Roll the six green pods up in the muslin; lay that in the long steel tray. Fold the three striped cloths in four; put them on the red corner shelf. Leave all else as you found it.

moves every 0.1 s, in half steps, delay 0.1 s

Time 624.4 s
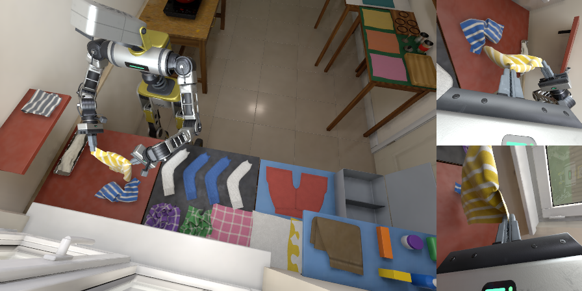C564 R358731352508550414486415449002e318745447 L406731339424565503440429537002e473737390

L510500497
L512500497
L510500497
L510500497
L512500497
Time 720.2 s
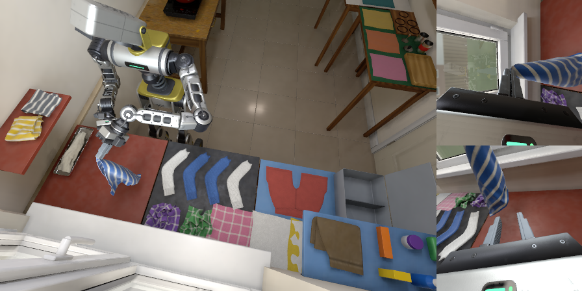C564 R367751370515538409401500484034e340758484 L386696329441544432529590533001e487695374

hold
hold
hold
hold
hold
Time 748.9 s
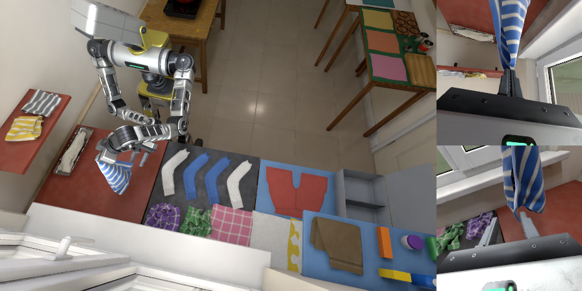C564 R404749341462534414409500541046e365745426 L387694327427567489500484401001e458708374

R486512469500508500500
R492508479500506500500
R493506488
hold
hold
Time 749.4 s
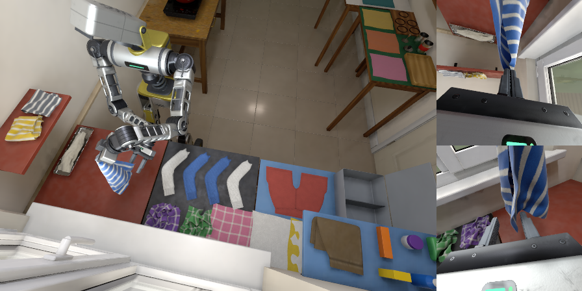C564 R401751335456534417411500546046e368743423 L387695327427567489500484401001e458708374

R502500500
hold
hold
hold
hold
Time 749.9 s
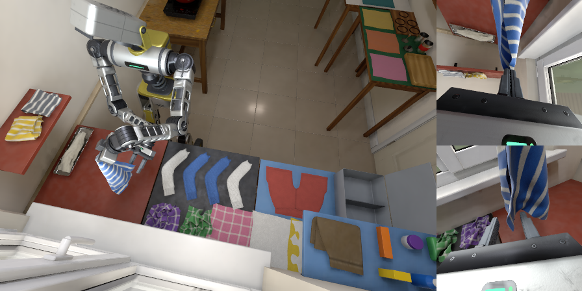C564 R401751335457534417411500546046e367743423 L387694327427567489500484401001e458708374

hold
hold
hold
hold
hold
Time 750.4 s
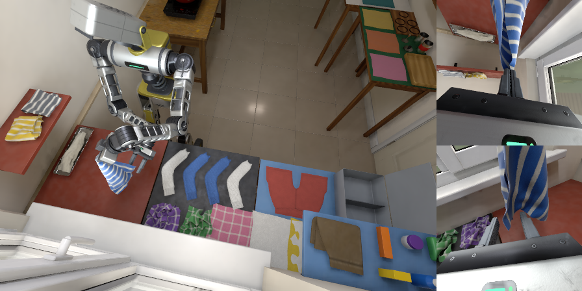C564 R401751335457534417411500546046e367743423 L387694327427567489500484401001e458708374

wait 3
R498500498500500500460
R496498498500500500460
R496498500500500500469
hold
hold
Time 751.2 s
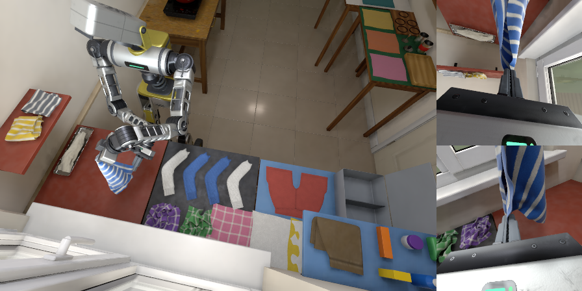C564 R400751335457534417411500546002e367743423 L387694327427567489500484401001e458708374

hold
hold
hold
hold
hold
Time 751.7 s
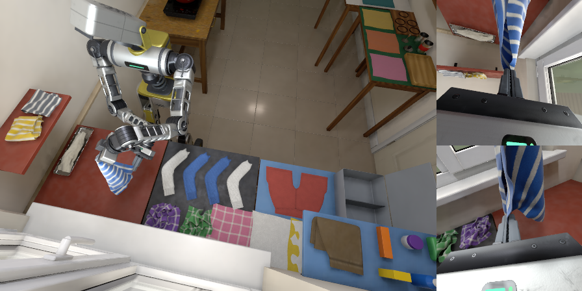C564 R400751335457534417411500546002e367743423 L387694327427567489500484401001e458708374

hold
hold
hold
hold
hold
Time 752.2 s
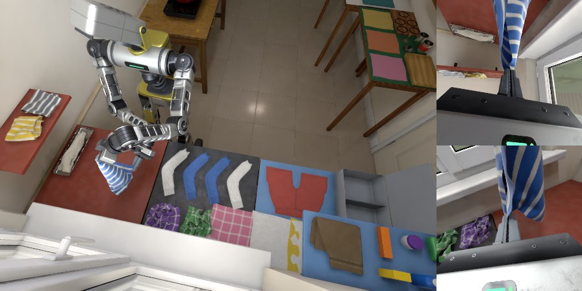C564 R400751335457534417411500546002e367743423 L387694327427567489500484401001e458708374

hold
R497498508503498508500 L502504500
R493496521505492516500 L506506498
R492494531508488523500 L508510495
R491492537510486527500 L510514493
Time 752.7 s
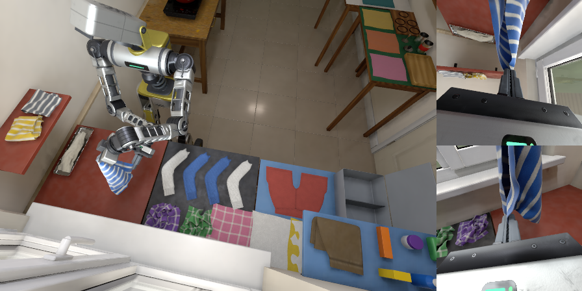C564 R399750338457533416410491542002e365744424 L388695326427567489500484401001e459709374

R487490537510486531500e460506503 L514514493
R482490533510486531500 L516514495
R478488528512486531500 L520514495
R478488524512484531500 L524514494
R473488520510484531500 L526512494
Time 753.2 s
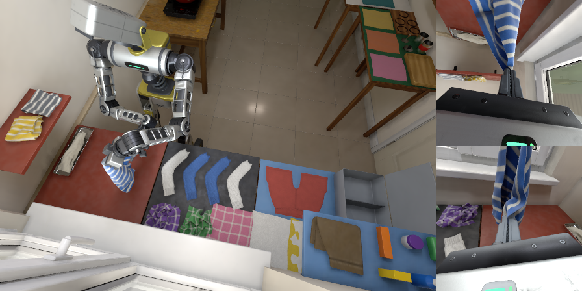C564 R395747347461530413412461526002e354746426 L392699325427567489500484401001e461711375

R471486516510486531500 L528512494
R469486512510486531500 L532514494
R469486512510484531500e450482496 L532516494
R467484512512484531500e448478496 L532514494
R469484512512486529500e452480498 L532512496
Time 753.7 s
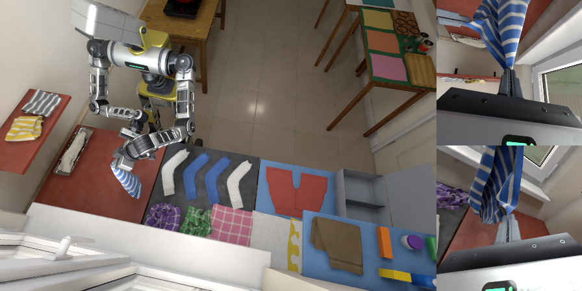C564 R387743352466528410425434508002e341743426 L400703323427567489500484401001e466714376

R477490510508488523500 L526510496
R484494507505492518500 L518508497
R490496503
hold
R500500500500500500500
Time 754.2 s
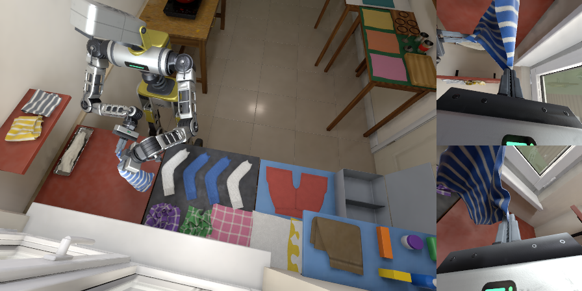C564 R382741354468528409437423499002e332739426 L405705322427567489500484401001e470716376

hold
hold
hold
hold
Re514522521
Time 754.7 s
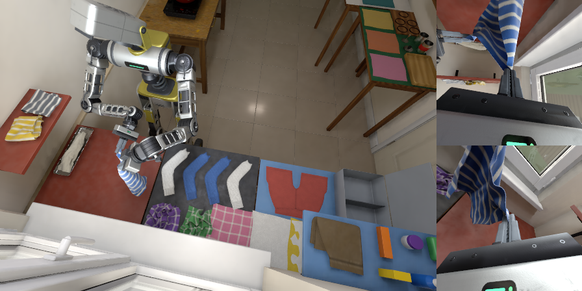C564 R382741354468528409437423499002e332739426 L405705322427567489500484401001e470716376

Re527544540
R500500500e534548548
Re538544549
Re544540549
Re548538551
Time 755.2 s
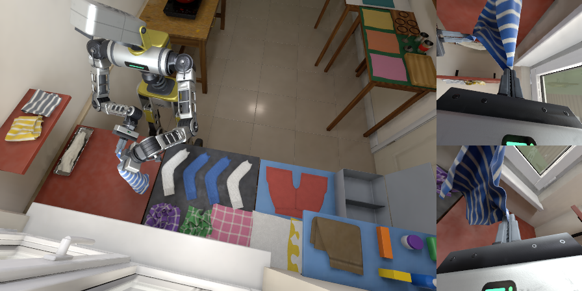C564 R382741353468528409436423498002e339749435 L405705322427567489500484401001e470716376

Re552534550
Re554528548
Re536516531
hold
hold
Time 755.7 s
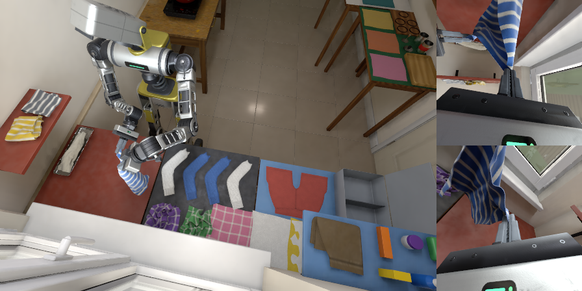C564 R382741353468528409437423499002e352757448 L405705322427567489500484401001e470716376

hold
hold
hold
R486498501502498506500 L502512506
R472494502505494510500 L505528512
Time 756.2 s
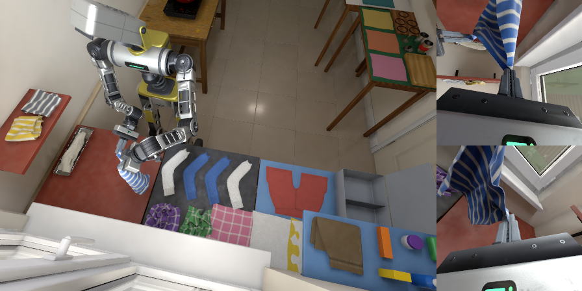C564 R381741353468528409437422498002e352757448 L405705322427567489500484401001e470716376

R458492505505492516500 L507540520e521534518
R448490506505490520500 L508548523
R444490506507490520500 L508554525
R444490504508490521500 L508554525
R446488502508488523500 L508550525
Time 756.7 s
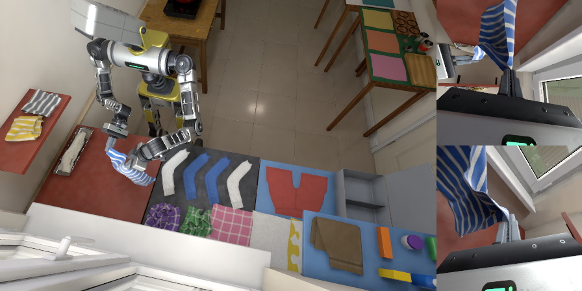C564 R368739355471528408451414489002e339755450 L407718328427567489500484401001e475726382

R450486500510488523500 L506546524
R458484495510488525500 L502540522
R467482492510486527500 L499530518
R473482490510486527500 L497522516
R477482488508488527500 L497520514
